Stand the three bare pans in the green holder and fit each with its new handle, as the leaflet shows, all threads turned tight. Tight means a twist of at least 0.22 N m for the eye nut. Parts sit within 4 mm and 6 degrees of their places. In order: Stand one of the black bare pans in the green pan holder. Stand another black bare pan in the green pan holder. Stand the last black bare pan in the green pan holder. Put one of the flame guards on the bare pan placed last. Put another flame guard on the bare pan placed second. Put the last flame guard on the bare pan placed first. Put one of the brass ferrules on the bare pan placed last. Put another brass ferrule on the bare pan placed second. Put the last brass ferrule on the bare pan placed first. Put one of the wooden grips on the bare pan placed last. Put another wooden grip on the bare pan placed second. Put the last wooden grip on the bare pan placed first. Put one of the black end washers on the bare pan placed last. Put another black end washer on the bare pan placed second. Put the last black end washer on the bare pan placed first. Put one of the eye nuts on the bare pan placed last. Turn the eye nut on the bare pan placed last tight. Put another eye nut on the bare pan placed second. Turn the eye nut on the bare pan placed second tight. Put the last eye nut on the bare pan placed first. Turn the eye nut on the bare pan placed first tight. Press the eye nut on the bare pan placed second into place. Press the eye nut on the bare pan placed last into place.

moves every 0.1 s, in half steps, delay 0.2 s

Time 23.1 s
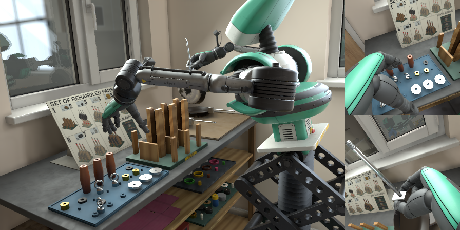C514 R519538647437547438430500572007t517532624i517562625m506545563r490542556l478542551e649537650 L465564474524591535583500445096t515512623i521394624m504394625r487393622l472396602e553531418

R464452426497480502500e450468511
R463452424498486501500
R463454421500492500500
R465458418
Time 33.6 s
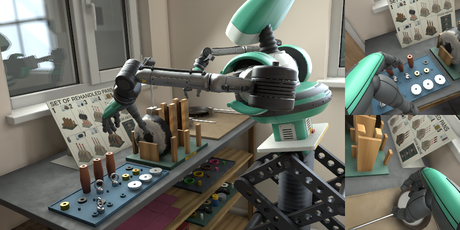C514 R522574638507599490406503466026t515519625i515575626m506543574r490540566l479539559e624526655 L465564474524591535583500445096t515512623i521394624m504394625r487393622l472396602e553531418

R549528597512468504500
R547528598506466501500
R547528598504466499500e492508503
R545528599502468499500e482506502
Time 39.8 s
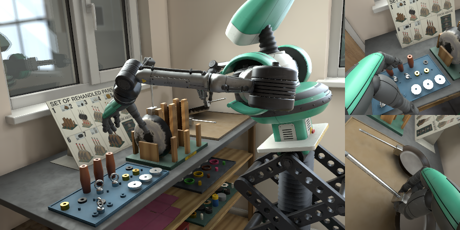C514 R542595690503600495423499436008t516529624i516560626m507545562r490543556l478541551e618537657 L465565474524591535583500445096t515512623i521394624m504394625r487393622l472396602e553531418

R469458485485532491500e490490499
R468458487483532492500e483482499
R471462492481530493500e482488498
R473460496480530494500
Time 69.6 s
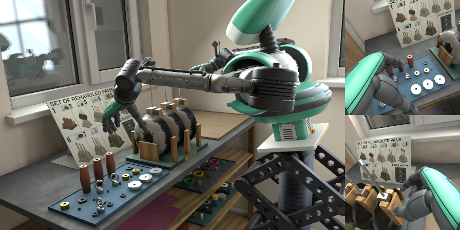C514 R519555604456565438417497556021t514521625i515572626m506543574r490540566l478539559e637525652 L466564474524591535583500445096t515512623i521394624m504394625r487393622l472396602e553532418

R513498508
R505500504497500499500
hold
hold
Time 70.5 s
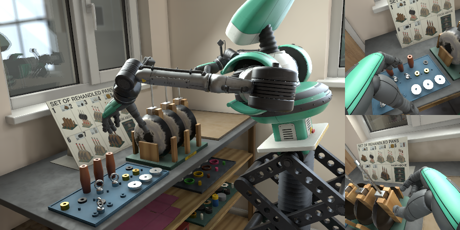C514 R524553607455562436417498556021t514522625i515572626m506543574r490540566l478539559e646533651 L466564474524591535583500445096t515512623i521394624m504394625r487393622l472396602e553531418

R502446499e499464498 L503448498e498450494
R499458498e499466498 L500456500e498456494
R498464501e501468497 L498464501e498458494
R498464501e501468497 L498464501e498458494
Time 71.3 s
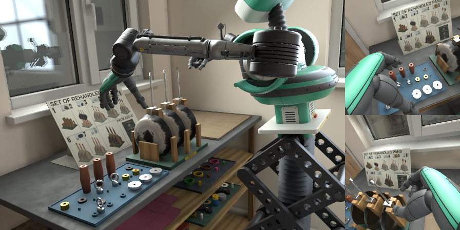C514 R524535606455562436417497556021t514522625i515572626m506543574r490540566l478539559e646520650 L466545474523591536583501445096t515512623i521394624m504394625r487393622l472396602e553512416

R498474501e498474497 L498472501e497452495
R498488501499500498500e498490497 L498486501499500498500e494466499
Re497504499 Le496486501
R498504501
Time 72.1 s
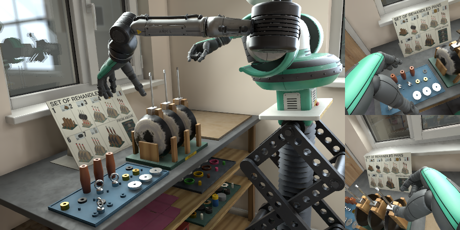C514 R523527607456562436417498556021t514522625i515572626m506543574r490540566l478539559e646515649 L465537474524591535583500445096t515512623i521394624m504394625r487393622l472396602e552500415

Li498500500m500520498r500513502l500503502
Li496500500m500547483r500546492l502524507
Li495500500m502555459r502561468l506556494
Lm502537455r503548450l507560465
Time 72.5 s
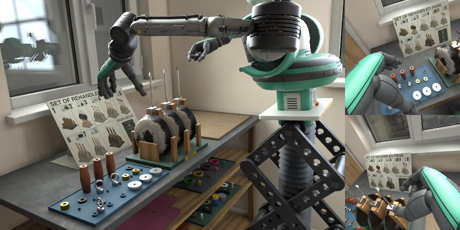C514 R524527607455562436417498556021t514522625i515572626m506543574r490540566l478539559e646515649 L465537474524591535583500445096t515512623i521394624m504401625r488396622l472396603e552500415

Li498500500m502514469r502519456l504536454
Lr501503477l501507468
Ll500499487
Lt500499500i500501500m500500499r500500497l501499495
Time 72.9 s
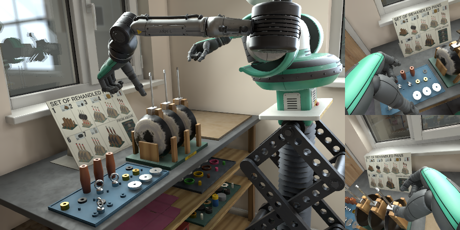C514 R524527607455562436417498556021t514522625i515572626m506543574r490540566l478539559e646515649 L465537474524591535583500445071t515512623i516396624m506456578r490461575l479463574e552500415

R510498505498500501500 L501508504500504500500t500494502i500507502m500500499
R525498512495500503500 L501524509500512500500t500489501i500512501
R548500526489500505500 L503546515500522500500t500485501i500515501
R569500541484500508500 L503568522500530500500i500511500
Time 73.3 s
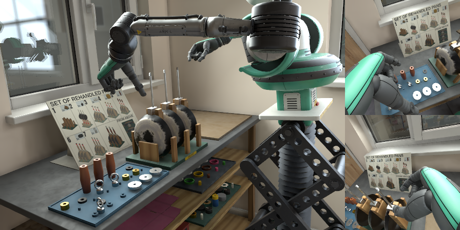C514 R524527607455562436417498556021t514522625i515572626m506543574r490540566l478539559e647514649 L465538474524591535583500444068t515510624i515397625m506457575r490460566l479461560e552500415

R577500545484500508500 L503582527500534500500t500490500i500505500
R571500542485500507500 L502588529501536502500t500496500i500504500
R554498532487500506500 L501588528501538502500i500502500
R536498522 L501588528500538500500t500492500i500509500m500500498r500499499l500500498
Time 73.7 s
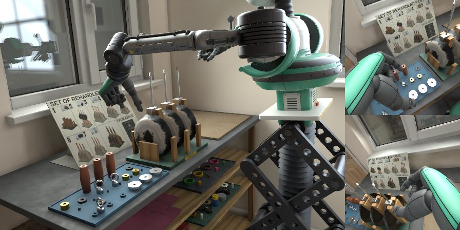C514 R537527614452554430417499556021t514522625i515572626m506543574r490540566l478539559e665508640 L466551478531591529570500429045t515495625i515413626m506457574r490460566l479461560e545503416

R523498514497500502500 L502588529500538500500t500498500i500501500m500499500r500499500l500500499
R513500508 L502590529500538500500t500495500i500506500m500500499
R508500505 L504588528500538500500t500502500i500497500m500500501r500500501l500500501
L504588528500536500500
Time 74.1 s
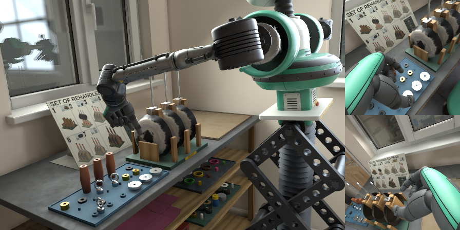C514 R546526619450548428417499556021t514522625i515572626m506543574r490540566l478539559e674505633 L467570484537590520548500412036t515488625i515419626m506456573r490459565l479461559e533508420

L504586528500536500500
L504586528500534500500
L502578525501526502500
L502566518499516503500
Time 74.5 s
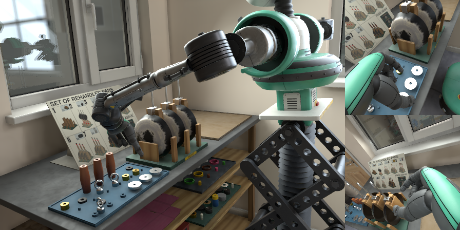C514 R547526619450548427417499556021t514522625i515572626m506543574r490540566l478539559e675505632 L468589489542590510522500402039t515490625i515416626m506456574r490459566l478461560e520514429

L501544509499508503500
L501524502
L500510500500500500500
hold
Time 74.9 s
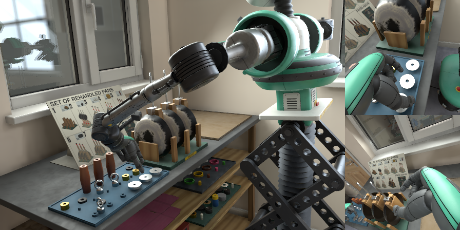C514 R547526619450548427417500556021t514522625i515572626m506543574r490540566l478539559e675505632 L468603493543590504508501400039t515490625i515416626m506456574r490459566l478461560e512520436

hold
hold
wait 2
L500498500
hold
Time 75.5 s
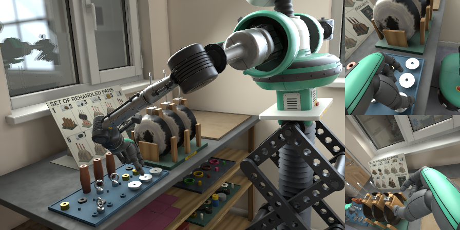C514 R547526619450548427417499556021t514522625i515572626m506543574r490540566l478539559e675505632 L468604493543590504508501400039t515490625i515416626m506456574r490459566l478461560e512520436

hold
L504516517
L508534531
L507548533498500501500
L505550526
L503538515
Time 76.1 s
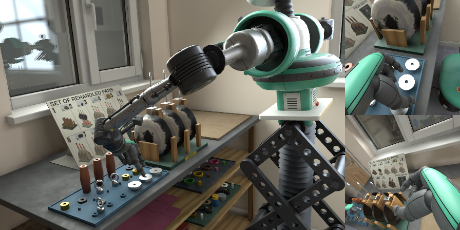C514 R547526619450548427417499556021t514522625i515572626m506543574r490540566l478539559e675505632 L469608496543590504508501400039t515490625i515416626m506456574r490459566l478461560e510522438

L501522504
L500508500
hold
hold
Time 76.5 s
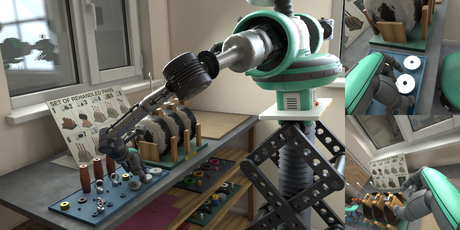C514 R547526619450548427417500556021t514522625i515572626m506543574r490540566l478539559e675505632 L470616500543590503508500400039t515490625i515416626m506456574r490459566l478461560e508526442

Lt500498500i500502500
Lt500493500i500508500
Lt500489500i500512500
Lt500490500i500512500
Lt500490500i500506500
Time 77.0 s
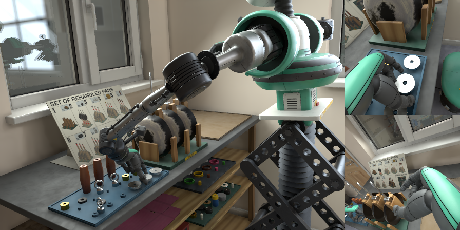C514 R547526619450548427417500556021t514522625i515572626m506543574r490540566l478539559e675505632 L470616500542591503508500400035t515488625i515419626m506456574r490459566l478461560e508526442

Lt500499499i500504499
Lt501492498i501510498m500500498r500500498l501500498
Lt501486497i502517496m500500497r500500497
Lt501483497i502517496m500500497r500500497l501500497
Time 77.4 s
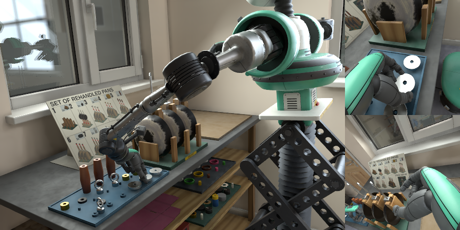C514 R547526619450548427417499556021t514522625i515572626m506543574r490540566l478539559e675505632 L470616500542591503508500400025t515481625i515426626m506456574r490459566l478461560e508526442

Lt501482496i502518495m500500497r500500497
Li502518496m500500497r500500497l501500497
Lm500500497r500500497
Lm500500497r500500497l500500498
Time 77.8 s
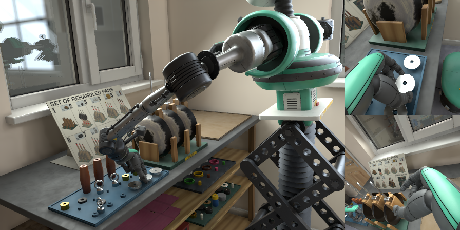C514 R547526619450548427417500556021t514522625i515572626m506543574r490540566l478539559e675505632 L470616500542591503508500400024t515481624i516428625m506456571r490460563l479461557e508526442

L500496500m500500497r500500497l500500498
L500482500
L500464500m500500497r500499498l500499498
L500434500
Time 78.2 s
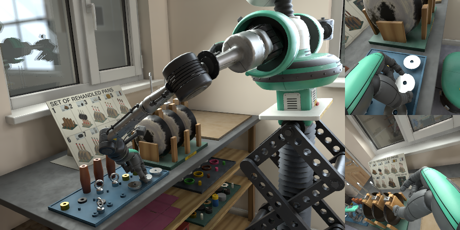C514 R547526619450548427417500556021t514522625i515572626m506543574r490540566l478539559e675505632 L470616500542591503508500400024t516481624i515428625m506456567r490460559l479461554e508526442

L500410500
L500396500500506500500m500499499r499499499l500499499
L501392502500512500500
L503392508500516500500
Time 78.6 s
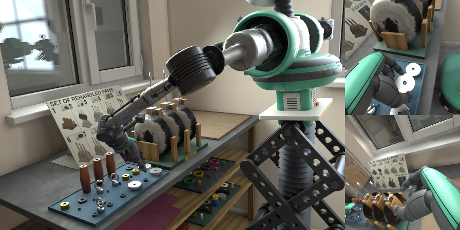C514 R547526619450548427417500556021t514522625i515572626m506543574r490540566l478539559e675505632 L470603500542591503508500400024t516481624i516428625m506456564r490459557l479460552e511520437

L504392514501520497500r500499499l500499499
L509396528501524497500
L512402540499524498500e482488516
L517406551499524498500e476484522
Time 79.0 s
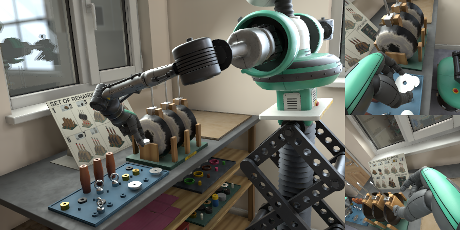C514 R547526619450548427417499556021t514522625i515572626m506543574r490540566l478539559e675505632 L470581501542591499497500400024t516481624i516428625m506455563r490458556l478459551e514516434

L521408558500524500500
L521412562500524500500
L523414564501524497500
L524416566501524497500
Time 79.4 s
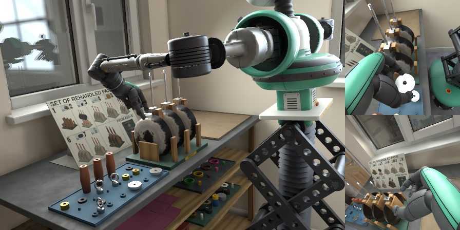C514 R547526619450548427417500556021t514522625i515572626m506543574r490540566l478539559e675505632 L474561511541591491480500402024t516481624i516428625m506455563r490458556l478458551e510513438

L523418568500522500500
L526422574500522500500
L527428578500524500500
L531438585499524498500e466476577
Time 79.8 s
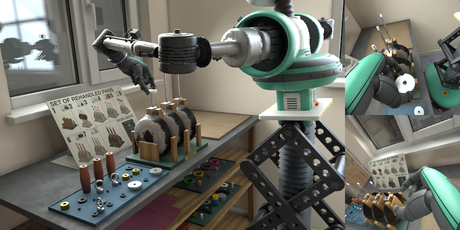C514 R547526619450548427417499556021t514522625i515572626m506543574r490540566l478539559e675505632 L479543524539591484464500407024t516481624i516428625m506455563r490458556l478458551e502511448

L533448591499522498500e469474585
L533460595500522500500e474480588
L535472599502524499500e480482594
L537480600502524499500
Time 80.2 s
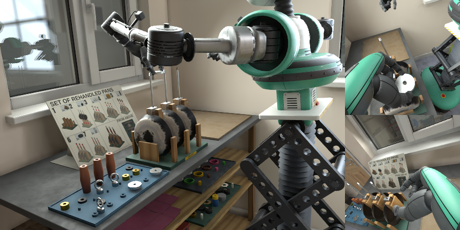C514 R547526619450548427417499556021t514522625i515572626m506543574r490540566l478539559e675504632 L485529541536591477448499414024t516481624i516428625m506455563r490458556l478458551e495506464

L538486602500522500500
L538496602500522500500
L538498602501522502500
L537500600501522502500e522488615
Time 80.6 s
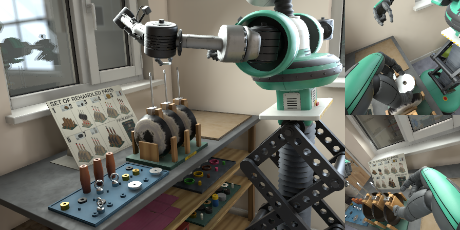C514 R547526619450548427417499556021t514522625i515572626m506543574r490540566l478539559e675505632 L493525562532590472434500425024t516481624i516428625m506455563r490458556l478458551e492503486

L535502594503520501500e530486609
L529508574503514501500
L520512553501508502500
L509514528500504500500
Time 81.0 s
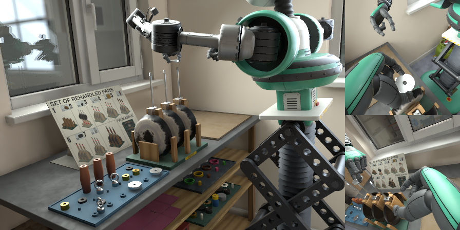C514 R547526619450548427417500556021t514522625i515572626m506543574r490540566l478539559e675505632 L501525583527590467423500436024t516481624i516428625m506455563r490458556l478458551e497501510

L502510511
L498506501
hold
hold
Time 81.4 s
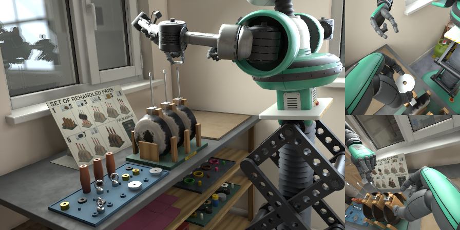C514 R547526619450548427417500556021t514522625i515572626m506543574r490540566l478539559e675504632 L504527590526590466420500439024t516481624i516428625m506455563r490458556l478458551e501501519

hold
L500500500
L499504498503500501500
L501506497504500499500
L499508496504500499500
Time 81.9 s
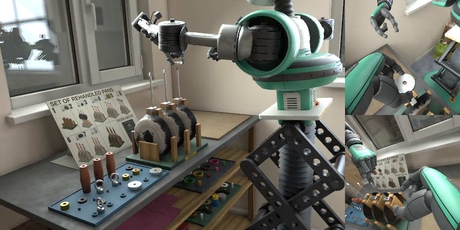C514 R547526619450548427417500556021t514522625i515572626m506543574r490540566l478539559e675504632 L504528590526591466421500439024t516481624i516428625m506455563r490458556l478458551e500501519

L499508498504500499500
L499508498504500499500
L499508498504500499500
L499510498
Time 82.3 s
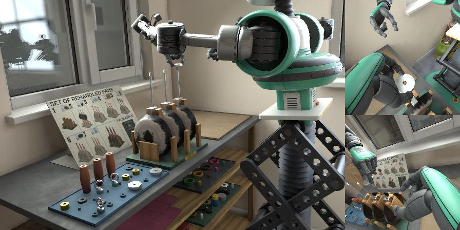C514 R547526619450548427417499556021t514522625i515572626m506543574r490540566l478539559e675504632 L503529590526592469421502439024t516481624i516428625m506455563r490458556l478458551e499503517

L500510500
L500508500
L500504500
hold
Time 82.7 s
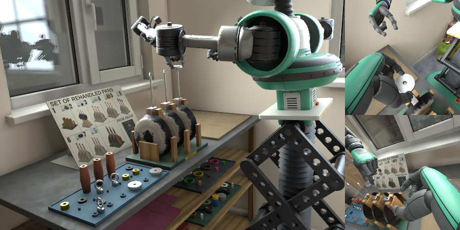C514 R547526619450548427417500556021t514522625i515572626m506543574r490540566l478539559e675504632 L503532590526592471421503439024t516481624i516428625m506455563r490458556l478458551e498504516

L502500499
hold
hold
L500514500
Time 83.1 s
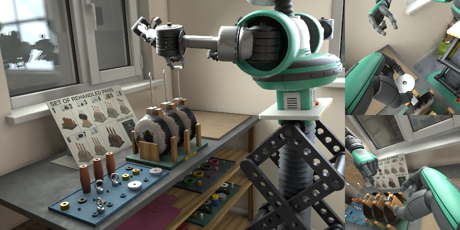C514 R547526619450548427417500556021t514522625i515572626m506543574r490540566l478539559e675504632 L503532590526592471421503439024t516481624i516428625m506455563r490458556l478458551e498504516

L500532500
L500552500e496520493
L501566502e496524493
L501574502e497530495
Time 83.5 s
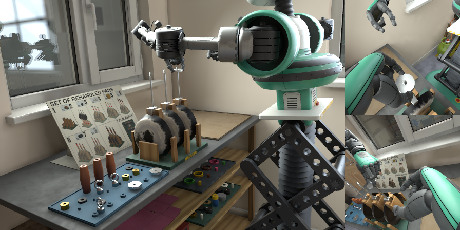C514 R547526619450548427417499556021t514522625i515572626m506543574r490540566l478539559e675504632 L503537590526592471420503439024t516481624i516428625m506455563r490458556l478458551e498506515

L501574502e499534498
L501572502e500534500
L503570501e501530497
L503558501
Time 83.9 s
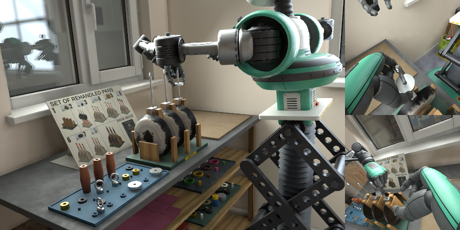C514 R547526619450548427417499556021t514522625i515572626m506543574r490540566l478539559e675505632 L504552590526592471420503439024t516481624i516428625m506455563r490458556l478458551e497512514

L500540500
L500526500
L500514500500500500500t500487498i501514497
Lt500496499i500505499
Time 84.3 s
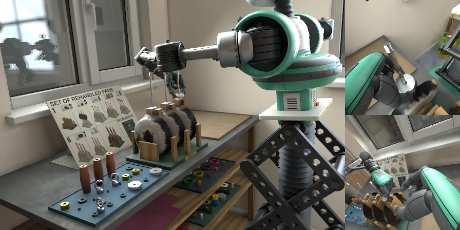C514 R547526619450548427417500556021t514522625i515572626m506543574r490540566l478539559e675505632 L504563590526592471421503439024t515481624i516428625m506455563r490458556l478458551e498518515

Lt500501500i500499500
L500500500t500501500
Lt500501500i500498500
Lt500502500i500498500
Lt500505500i501494500m500500502r500501502l500501501
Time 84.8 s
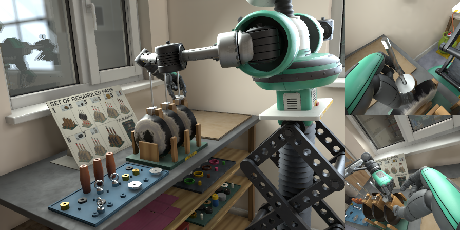C514 R547526619450548427417499556021t514522625i515572626m506543574r490540566l478539559e675505632 L504564591526592471421503439028t516483624i515426625m506455563r490458556l478458551e498518515

Lt500509500i500491500m500501506r500503503
Lt500506500m500500506r500501506l501502505
Lm500500506r500501504l501501504
Lm500500505r500500503l501501506
Lm500501504r500500502
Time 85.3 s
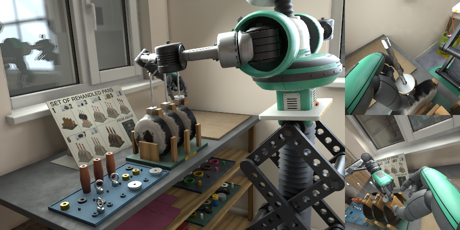C514 R547526619450548427417500556021t514522625i515572626m506543574r490540566l478539559e675505632 L504564591526592471421503439039t515490624i515417626m506456568r490460559l478459553e498519515

Lr500500502l500501503
Lm500500501r500500502
Lm500500501r500500502l500500501
Lr500500502
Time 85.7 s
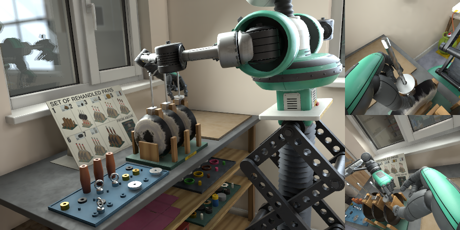C514 R547526619450548427417500556021t514522625i515572626m506543574r490540566l478539559e675505632 L504564591526592471421503439040t515491624i515416625m506457574r490460564l478461559e498519515

hold
L502496499
L501482497
L499464498
L499434498
L499408498e497456499
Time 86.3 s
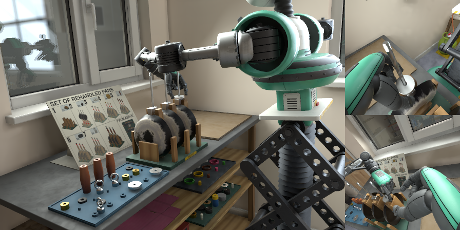C514 R547526619450548427417500556021t514522625i515572626m506543574r490540566l478539559e675505632 L504562590526592471421503439040t515491624i515416625m506457574r490460566l478461559e498518514

L498392497e500448500
L496390491e502450499
L490398473e497456485
L481412455e494462468
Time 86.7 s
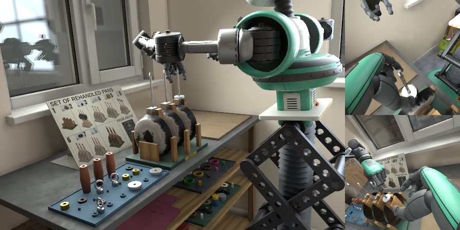C514 R547526619450548427417499556021t514522625i515572626m506543574r490540566l478539559e675505632 L503543590526592471421503439040t515491624i515416625m506457574r490460566l478461559e497510514

L470434431499498498500
L462452412
L459470400497498499500
L458476399e488494419
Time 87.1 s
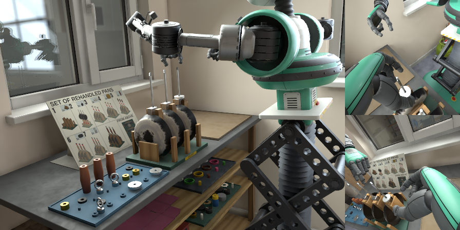C514 R547526619450547427417499556021t514522625i515572626m506543574r490540566l478539559e675504632 L498526579526592471421503438040t515491624i515416625m506457574r490460566l478461559e496502508

L458486399497498499500e492496422
L456496400e498504423
L457510401e501510425
L458526403497498499500e504516428
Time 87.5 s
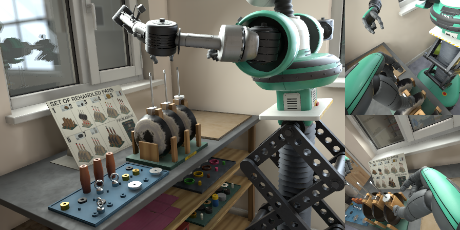C514 R547526619450548427417500556021t514522625i515572626m506543574r490540566l478539559e675505632 L489522558527592471422502437040t515491624i515416625m506457574r490460566l478461559e492502491

L461542406e507520431
L465556413498498501500
L468570421
L470578429497498499500
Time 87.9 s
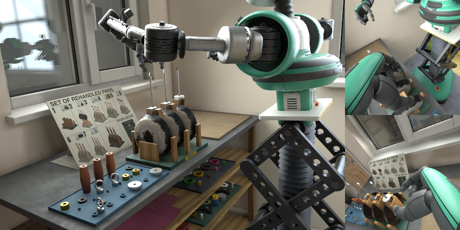C514 R547526619450548427417499556021t514522625i515572626m506543574r490540566l478539559e675505632 L480529538527592470423502436040t515491624i515416625m506457574r490460566l478461559e493505476

R500500500 L472584435
L473588436498498501500
L473588436e511520466
L474588438500498500500e510520475
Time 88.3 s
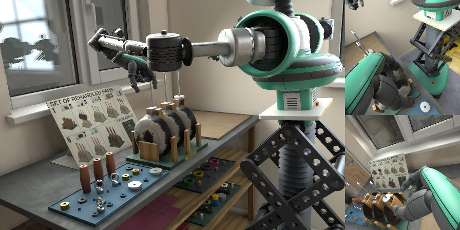C514 R547526619450548427417499556021t514522625i515572626m506543574r490540566l478539559e675505632 L474545523528591470424502435040t515491624i515416625m506457574r490460566l478461559e495511465

L475588440500498500500e509520480
L474588438498498501500
L474588438498498501500
L474588438498498501500
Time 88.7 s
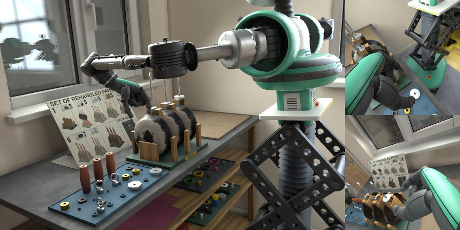C514 R547526619450548427417499556021t514522625i515572626m506543574r490540566l478539559e675505632 L468564510528591470425501434040t515491624i515416625m506457574r490460566l478461559e497516459

L474588438498498501500
L475588440
L475588440499498503500
L477586443
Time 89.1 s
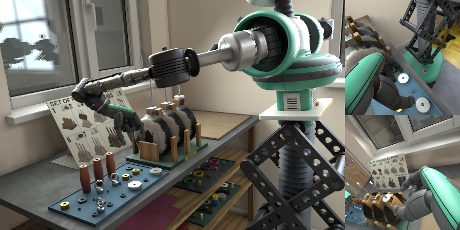C514 R547526619450548427417499556021t514522625i515572626m506543574r490540566l478539559e675505632 L462583497529591470426501433040t515491624i515416625m506457574r490460566l478461559e498521458

L482574454
L488560470498500501500
L493538485
L497520495
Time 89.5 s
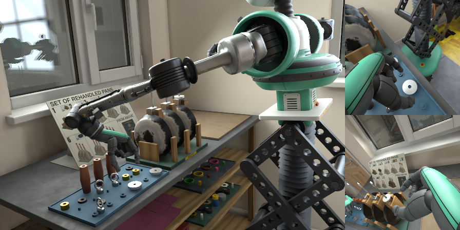C514 R547526619450548427417499556021t514522625i515572626m506543574r490540566l478539559e675505632 L458600486529591470427501432040t515491624i515416625m506457574r490460566l478461559e497529464

L498508501
hold
hold
hold
